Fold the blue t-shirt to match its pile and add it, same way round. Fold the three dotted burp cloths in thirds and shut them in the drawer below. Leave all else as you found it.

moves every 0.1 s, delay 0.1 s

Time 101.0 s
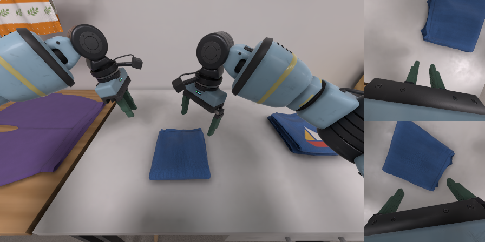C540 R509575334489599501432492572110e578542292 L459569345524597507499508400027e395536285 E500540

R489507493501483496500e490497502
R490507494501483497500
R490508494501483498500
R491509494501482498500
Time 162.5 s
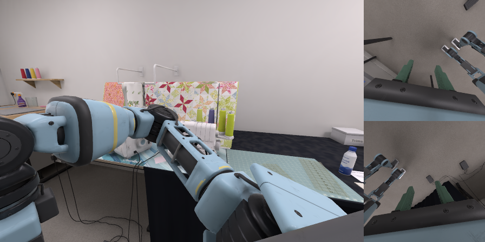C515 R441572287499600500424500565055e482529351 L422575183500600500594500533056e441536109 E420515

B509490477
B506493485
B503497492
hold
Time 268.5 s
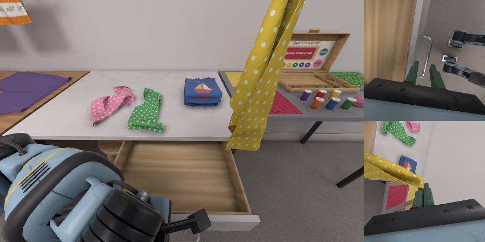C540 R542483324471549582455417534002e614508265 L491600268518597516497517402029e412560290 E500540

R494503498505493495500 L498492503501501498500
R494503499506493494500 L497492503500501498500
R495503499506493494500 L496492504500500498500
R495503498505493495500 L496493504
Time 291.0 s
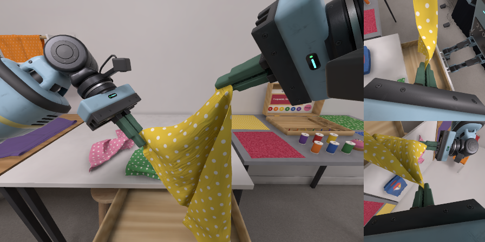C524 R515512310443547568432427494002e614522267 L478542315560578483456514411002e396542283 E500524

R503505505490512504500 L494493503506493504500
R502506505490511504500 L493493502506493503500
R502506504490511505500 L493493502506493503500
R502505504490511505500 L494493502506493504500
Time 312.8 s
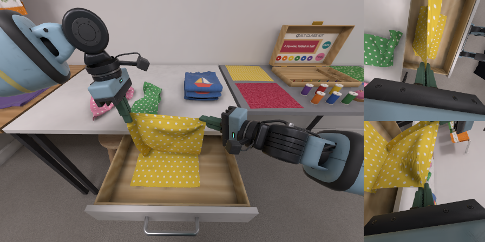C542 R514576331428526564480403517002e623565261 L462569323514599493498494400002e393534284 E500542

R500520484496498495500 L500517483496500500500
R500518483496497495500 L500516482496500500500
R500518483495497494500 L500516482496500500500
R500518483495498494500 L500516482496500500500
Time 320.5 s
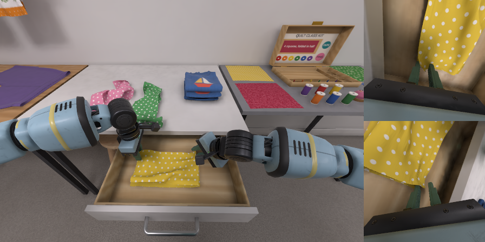C542 R512617332456577546446436555021e608565276 L459617329503600503498503400021e394554284 E500542

R507492499e506491498 L499496509
R510489498 L499494512
R512486496 L498488513
R513482495 L497483512501500500500
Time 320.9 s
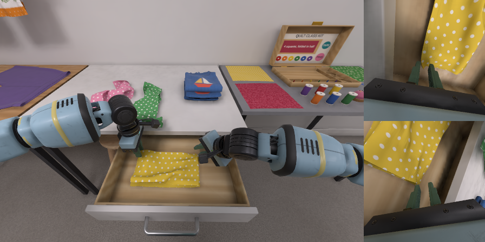C542 R516613331456577546446436555021e612561275 L458615334503600503498503400021e395553285 E500542

R509478495499502500500 L496479508502500499500
R504477496498503500500 L496478503503500498500
R501477496497504500500 L496477501503501497500
R501478497497505500500 L495477501504501497500e488487494
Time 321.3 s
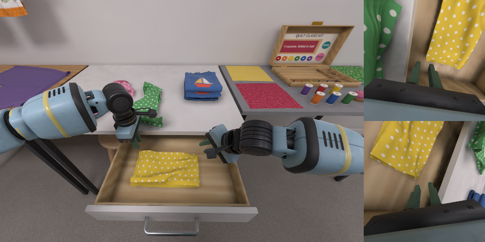C542 R519604329457578546448437558021e614556274 L457606337506600506498506400021e393549284 E500542

R500477497498505500500 L495476501504500497500
R499476497497505500500 L495475500504500497500
R498476497497505500500e496484505 L495475500504501496500
R498476497498505500500 L494475499504500496500
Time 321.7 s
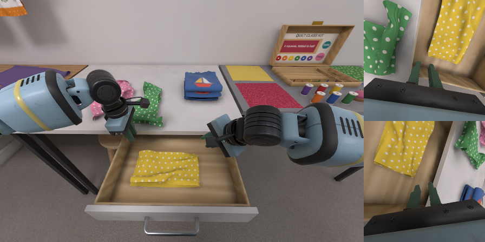C542 R519593328461580546453440565021e613550275 L454594337510599512497513401021e387544281 E500542

R498476498497505500500 L494474498504500497500
R498477499497504501500 L494475498504501497500
R498480499498504501500 L495478498503501497500
R498484499498503500500 L496482498502500498500
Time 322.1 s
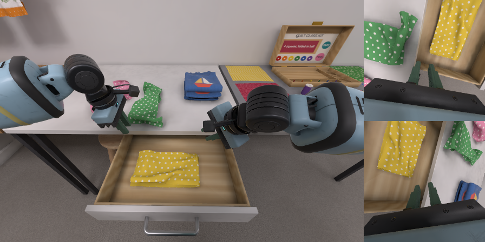C542 R518583327463581546459442570021e612545277 L452583336516597518497519402021e383541278 E500542

R498489500499502500500 L497488499502500499500
R498494500 L498493499501500499500
R499498500 L499497499
R500499500
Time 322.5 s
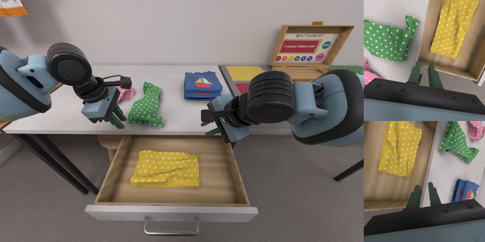C542 R518579327465582546461443572021e610543278 L450578335518596520498521402021e381540276 E500542

hold
hold
R498501501501501500500
R495501501502503500500
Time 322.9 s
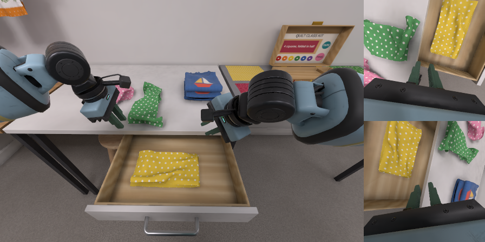C542 R517578327465581547461442572021e610543278 L450578335518596520498521402021e381540276 E500542

R490502501504505500500
R486503502506506501500
R481505504508508501500
R477506505510510501500
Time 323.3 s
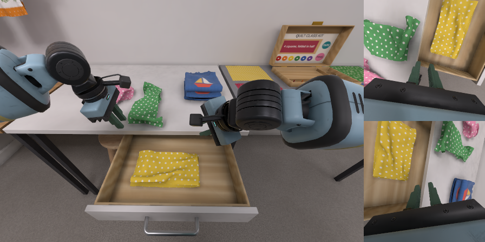C542 R511580328469576557468436570021e604545282 L450578335518596520498521402021e381540276 E500542

R475508505511511502500e470507515
R474509506512512502500
R474510507512512501500
R473510507512511501500
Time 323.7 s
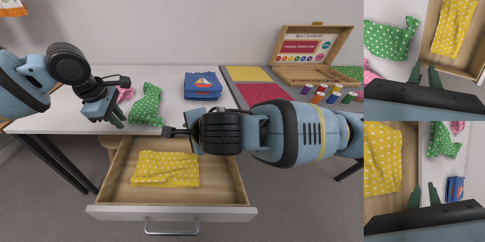C542 R500584331479564574482423562021e589550289 L450579336518596520498521402021e381540276 E500542

R473511508512511502500
R472511509512512502500
R472513512511512502500e454514505
R473514515511511501500e456512502
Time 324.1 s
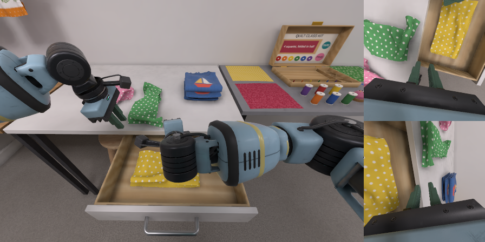C542 R488589335492550586494413549021e569557293 L450579335518596520498521402021e381540276 E500542

R477513515510509501500e462510500
R482511513507507501500e470510498
R488508510505505501500
R493504506
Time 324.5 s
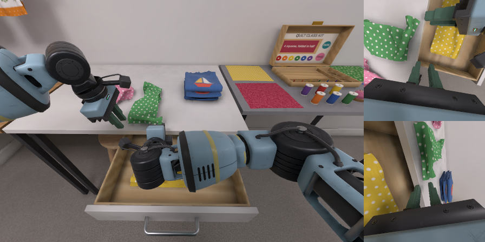C542 R479593341502539592500408539021e555561292 L450578335518596520498521402021e381540276 E500542

R497502503501501500500
hold
hold
hold
R500499500499500500527
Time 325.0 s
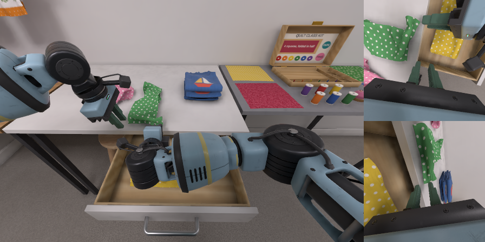C542 R478594342502538593501407538021e554561292 L450578335518596520498521402021e381540276 E500542

R499498500497500500500
R498496500495500500500
R497495500493500500500
R496496500491500500500
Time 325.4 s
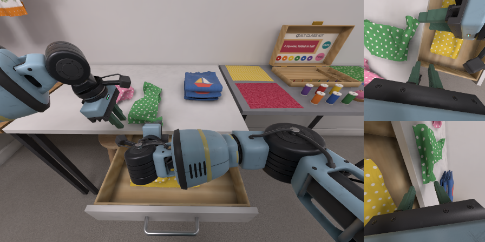C542 R478592342503544590501410544048e554560292 L450578335518596520498521402021e381540276 E500542

R496497500489499501500
R497498501489499501500
R499499503489500500500
R498501503488500500500
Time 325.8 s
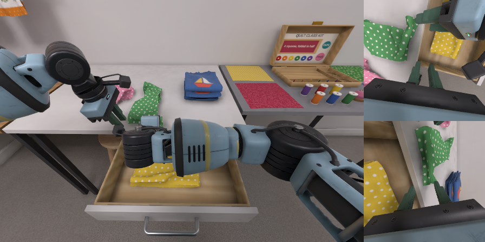C542 R476592342502559581501419559048e553558292 L450578335518596520498521402021e381540276 E500542

R499503504489500500500
R500507506493500500500
R500510507496500500500
R500511507
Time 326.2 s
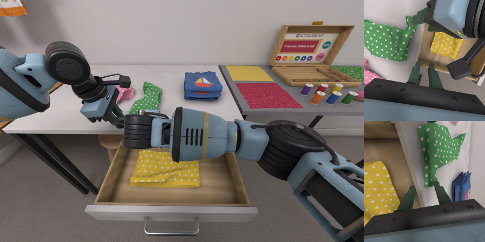C542 R476594345502568573501427568048e552559292 L450578335518596520498521402021e381540276 E500542

R500509505
R500505502
hold
hold
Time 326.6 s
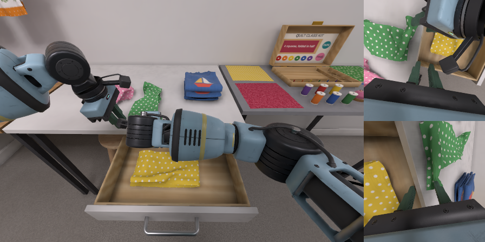C542 R476597346502568573501427568048e552560292 L450578335518596520498521402021e381540276 E500542

R500501500
R500503500
R499504501500500501500e500499500
R499504501
R500504500
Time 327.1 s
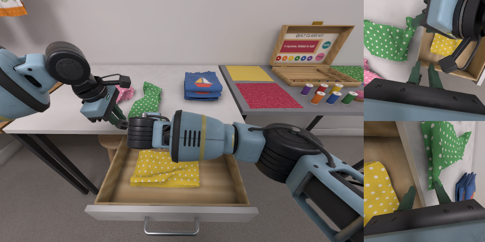C542 R476598346501568573502427568048e552560292 L450578335518596520498521402021e381540276 E500542

R501505500
R500505500
R500505500
R500504500
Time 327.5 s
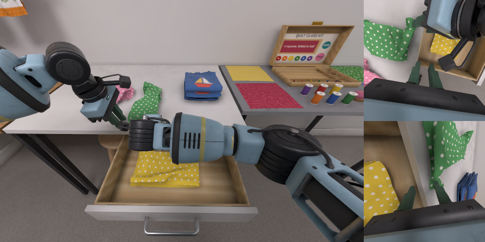C542 R476601346501568573502427568048e552561292 L450578335518596520498521402021e381540276 E500542

R500504500
R500505500
R500505500
R500504500
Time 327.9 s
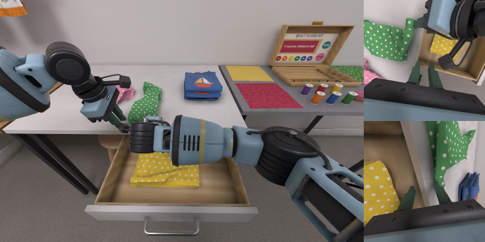C542 R476603346501568573502427568048e552562291 L450578335518596520498521402021e381540276 E500542

R500504500
R500505500
R500500500
hold
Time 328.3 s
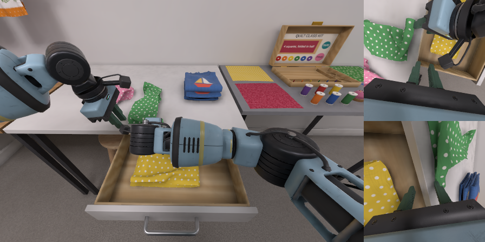C542 R476603347501568574502426568049e552563291 L450578335518596520498521402021e381540277 E500542

hold
hold
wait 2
R500499496
R500498491
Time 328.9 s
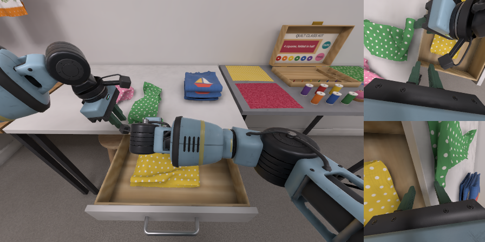C542 R476603346501568573502427568048e552563291 L450578335518596520498521402021e381540276 E500542

R500497490
R500498490500501499500
R500498490
R499498491
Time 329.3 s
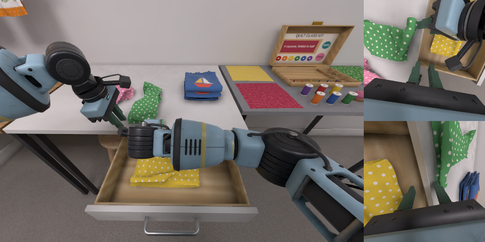C542 R476602342502568573502427568048e552563291 L450578335518596520498521402021e381540276 E500542

R500498495
hold
R500500500
hold
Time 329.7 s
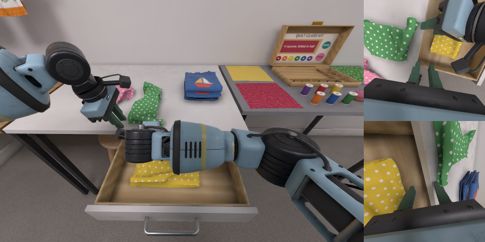C542 R476601340502568573502427568048e552563291 L450578335518596520498521402021e381540276 E500542

R500500501
R501500505
R502500510
R502500512
R501500512500499501500
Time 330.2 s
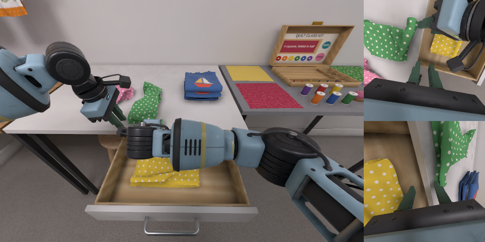C542 R477601343502568573501427568048e552563291 L450578335518596520498521402021e381540276 E500542

R501501512
R501503511
R500502506
hold
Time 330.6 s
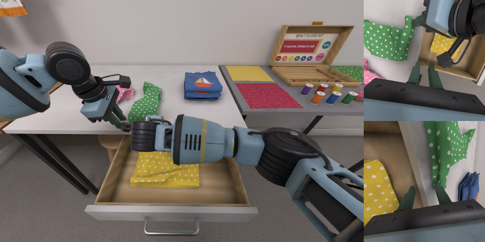C542 R477602348501568573502427568048e552563291 L450578335518596520498521402021e381540276 E500542

R500500500
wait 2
R500501501
R500503502501501499500
R500503501
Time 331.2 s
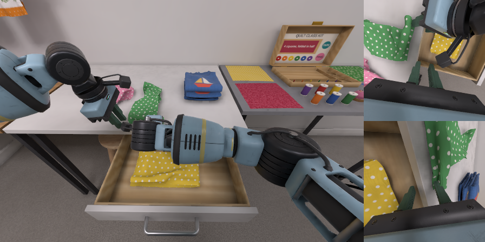C542 R477602348501568573502427568048e552563291 L450578335518596520498521402021e381540276 E500542

R500503500
R500500500
hold
hold
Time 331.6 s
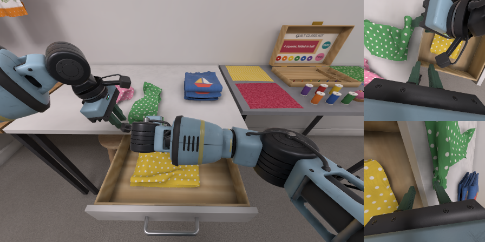C542 R477603348502567574501426567048e552563291 L450578335518596520498521402021e381540276 E500542

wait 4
R500501500
R500501499
R500501498
R501501496
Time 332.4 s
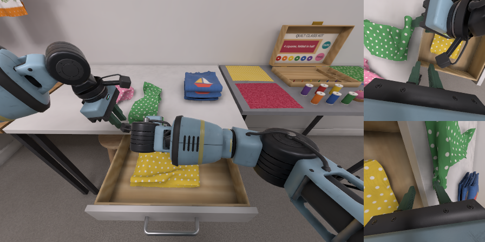C542 R477603348502567574502426567048e552563291 L450578335518596520498521402021e381540276 E500542

R501501494
R500501493
R499501492
R500501491
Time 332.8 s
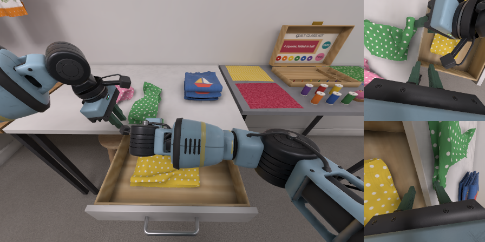C542 R477603345502567574502426567048e552564291 L450578335518596520498521402021e381540276 E500542

R500501492
R500501494
R500501496
R500501498
